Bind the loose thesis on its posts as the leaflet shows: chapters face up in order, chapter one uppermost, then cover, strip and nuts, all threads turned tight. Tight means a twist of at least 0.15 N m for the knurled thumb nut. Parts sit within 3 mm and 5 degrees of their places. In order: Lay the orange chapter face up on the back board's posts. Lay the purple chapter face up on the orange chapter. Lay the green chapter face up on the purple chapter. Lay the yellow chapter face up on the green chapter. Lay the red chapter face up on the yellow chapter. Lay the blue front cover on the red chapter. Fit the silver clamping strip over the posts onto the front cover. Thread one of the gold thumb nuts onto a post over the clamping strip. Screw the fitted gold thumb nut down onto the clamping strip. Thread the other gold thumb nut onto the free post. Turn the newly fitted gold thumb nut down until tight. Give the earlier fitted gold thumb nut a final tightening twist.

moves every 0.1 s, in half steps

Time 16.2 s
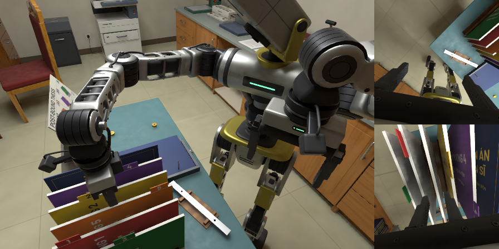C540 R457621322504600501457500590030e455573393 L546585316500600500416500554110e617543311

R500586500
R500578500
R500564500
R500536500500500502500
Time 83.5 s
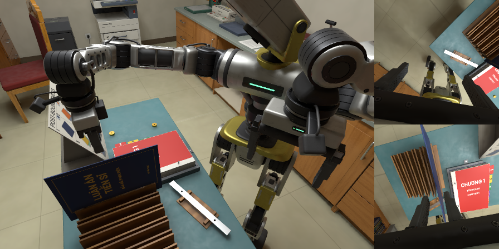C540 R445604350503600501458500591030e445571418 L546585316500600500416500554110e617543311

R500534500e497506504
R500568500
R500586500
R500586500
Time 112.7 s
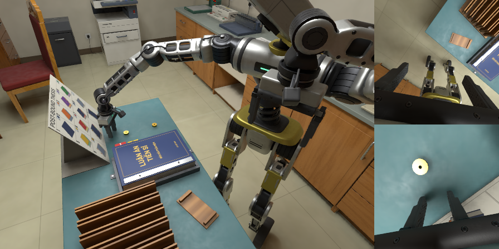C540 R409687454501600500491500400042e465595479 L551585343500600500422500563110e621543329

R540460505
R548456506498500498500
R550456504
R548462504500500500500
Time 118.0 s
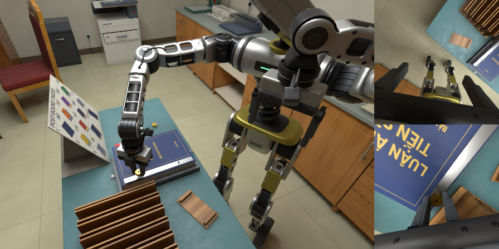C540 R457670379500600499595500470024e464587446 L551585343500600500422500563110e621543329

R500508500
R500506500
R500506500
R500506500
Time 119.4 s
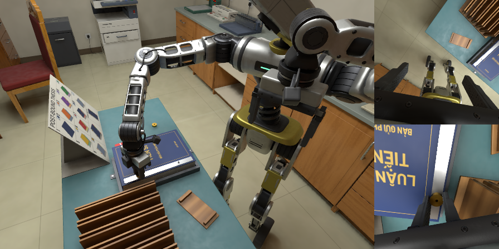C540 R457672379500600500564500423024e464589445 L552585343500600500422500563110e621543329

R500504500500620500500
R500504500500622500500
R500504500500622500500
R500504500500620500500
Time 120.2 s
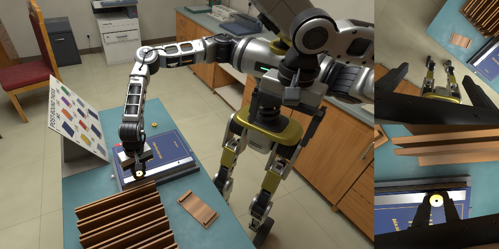C540 R457672379500600500411500454024e464588444 L552585343500600500422500563110e621543329

R500504500500622500500
R500504500500620500500
R500504500500620500500e500496496
R500504500500622500500
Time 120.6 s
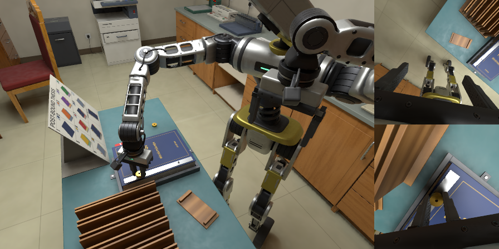C540 R457672379500600500408500540024e464587444 L552585343500600500422500563110e621543329

R500504500500622500500
R500504500500622500500
R498504500500620500500
R498502500500620500500
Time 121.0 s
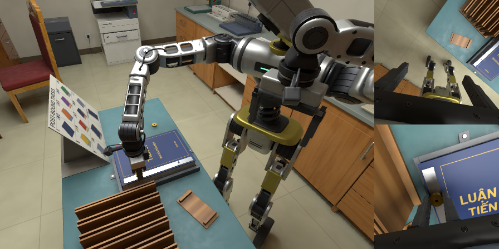C540 R457672379500600500463500593024e464587444 L552585343500600500422500563110e621543329

R498502500500622500500e501494494
R500502500500622500500
R500502500502620500500
R500502500502620500500
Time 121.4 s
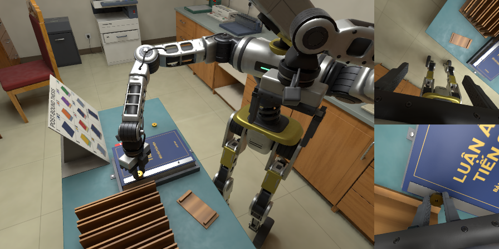C540 R457672379500600500559500581024e464586444 L552585343500600500422500563110e621543329

R500502500500620500500
R500502500500612500500
R500502500500570500500e501494494
R500502500500526500500
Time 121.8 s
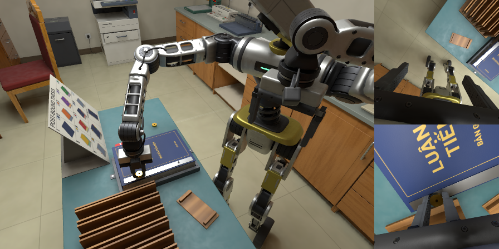C540 R457672379500600500598500519024e464586444 L552585343500600500422500563110e621543329

hold
hold
R500502500500498500511
hold
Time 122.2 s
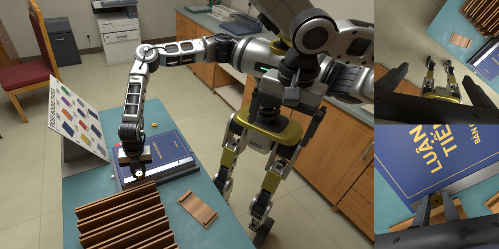C540 R457673379500600500598500517035e464585443 L552585343500600500422500563110e621543329

hold
hold
R500500500500492500500
R500500500500452500500
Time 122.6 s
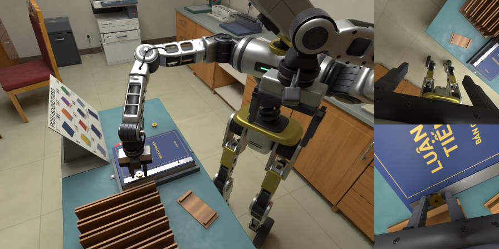C540 R457673379500600500598500520035e464585443 L552585343500600500422500563110e621543329

R498500500500408500500
R498500500500386500500
R500500500500380500500
R502500500500380500500
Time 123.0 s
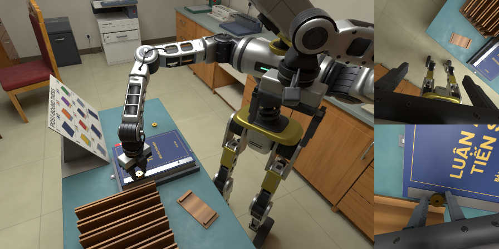C540 R457673379500600500556500583035e464587444 L551585343500600500422500563110e621543329

R500500500500382500500
R500500500500382500500e500498498
R500500500500380500500
R500500500500380500500
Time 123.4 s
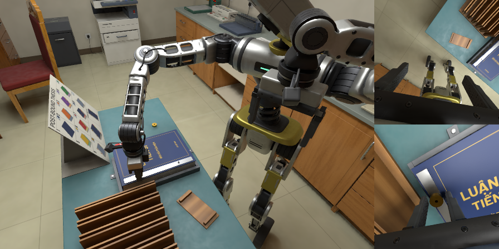C540 R457673379500600500472500596035e464587444 L551585343500600500422500563110e621543329

R500500500500382500500
R500500500500382500500
R500500500500382500500
R500500500500380498500e500500498
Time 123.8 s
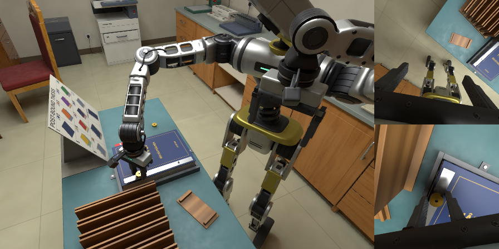C540 R457673379500600500408499539035e464588444 L551585343500600500422500563110e621543329

R500500500500380498500
R500500500498382500500
R500502500500382500500
R500500500500382500500
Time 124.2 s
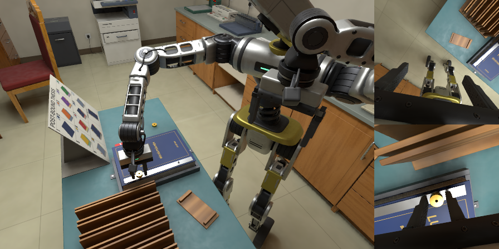C540 R457673379500600500412500453035e464588445 L551585343500600500422500563110e621543329

R500500500500380500500e500496500
R500500500500380500500
R500500498500382500500
R500500500500382498500
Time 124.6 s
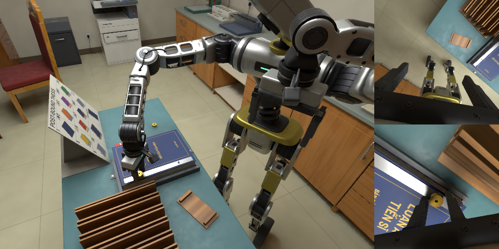C540 R457673379500600500480500402035e464588445 L551585343500600500422500563110e621543329

R498500502500382498500
R500500500500382500500
R500500500500380500500
R500500500500380500500e500494498
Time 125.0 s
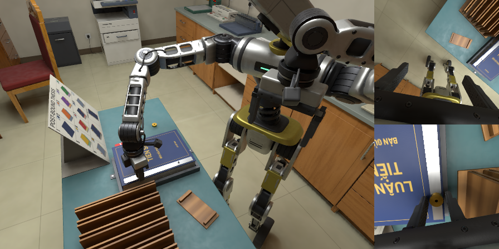C540 R457673379500600500564500423035e464589445 L551585343500600500422500563110e621543329

R500500502500390500500
R500500500500430500500
hold
R500500500500496500500
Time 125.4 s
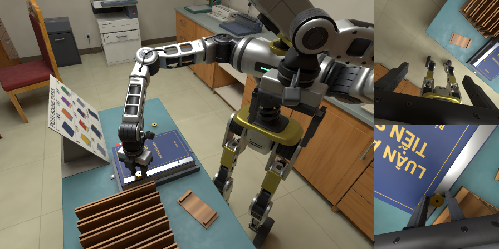C540 R457673379500600500594500466035e464589445 L551585343500600500422500563110e621543329

hold
hold
R500500498500502500465
hold
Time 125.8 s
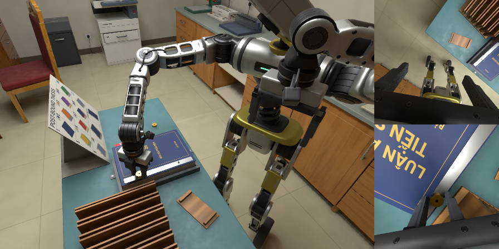C540 R457673379500600500594500466025e464589445 L551585343500600500422500563110e621543329

R500500500500500500500
hold
R500500500500508500500
R500500500500550500500
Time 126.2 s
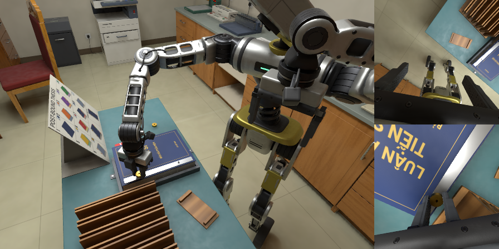C540 R457673379500600500591500459024e464589445 L551585343500600500422500563110e621543329

R500500500500594500500
R500500500500614500500
R500500500500618500500
R500500500500618500500e500494500
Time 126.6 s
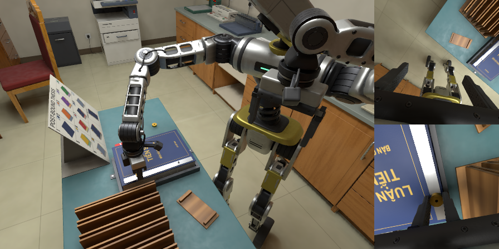C540 R457673379500600500531500405024e464589445 L551585343500600500422500563110e621543329

R500500500500618500500
R500500500500620500500
R500500500502620500500
R500500500502620500500
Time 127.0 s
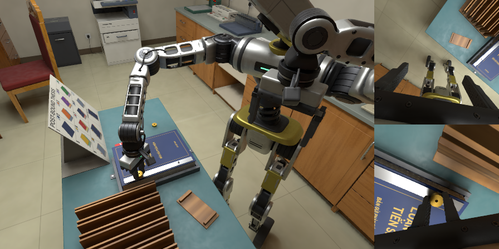C540 R457673379500600500446500416024e464589445 L551585343500600500422500563110e621543329

R500500500500620500500e500492498
R500500500500618500500
R500500500500618500500
R500500500500620500500
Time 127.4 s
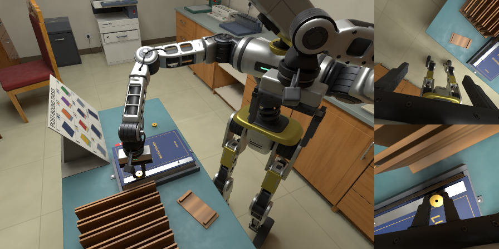C540 R457673379500600500401500489024e464588444 L551585343500600500422500563110e621543329

R500500500500620500500
R500500500500618500500
R498500500502618500500
R498500500502620500500e501494492
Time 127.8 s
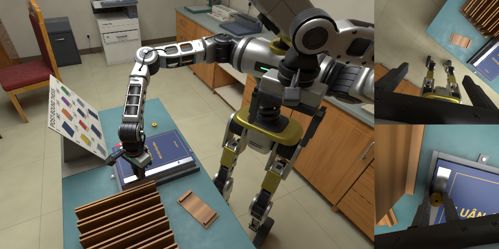C540 R457673379501600500428500570024e464588444 L552585343500600500422500563110e621543329

R498500500500620502500
R498500500500620502500
R498498500500620500500
R498498500500618500500
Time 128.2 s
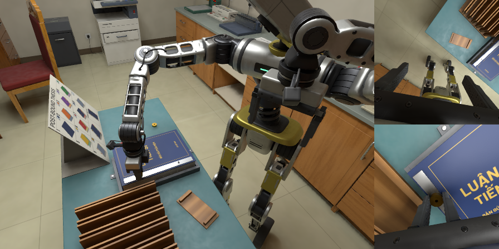C540 R457673379500600500509500600024e464587444 L551585343500600500422500563110e621544330

R498498500502618500500
R498498500502620500500e502490496
R498498500500620500500
R498498500500620500500
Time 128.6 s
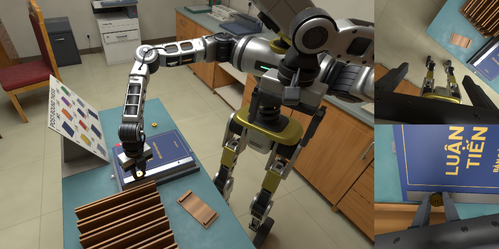C540 R457673379500600500583500556024e464586444 L552585343500600500422500563110e621542329

R498498500502612500500
R500498500502570500500
hold
R500498500500504500500
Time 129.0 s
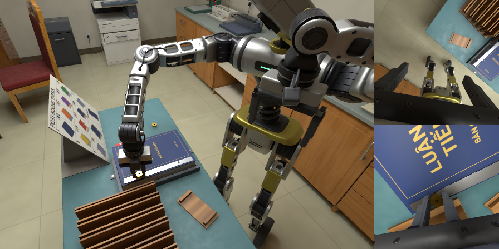C540 R457673379500600500599500517024e464586443 L551585343500600500422500563110e621542329

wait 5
R500496500
hold
hold
R500496500500500500511
hold
hold
